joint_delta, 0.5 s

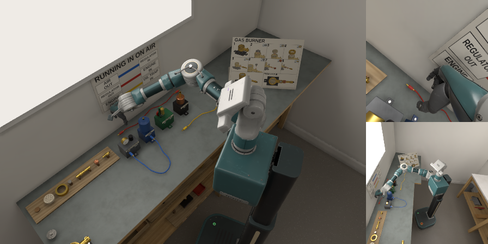R joints 95 31 -113 75 -118 59 -108, 708 -163 138, -2 -6 -100, 96 -27 0, 41, tips 15 8 124, 15 85 126, 7 43 74, -10 40 66, -22 39 60. Torso joints 761. Base. Camera 8 547 1227, 28 -58 -77, -92 -40 -3

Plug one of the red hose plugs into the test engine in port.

R404464486412446413527501t500500500i499500500m500501500r500500500l500500500 B500500500
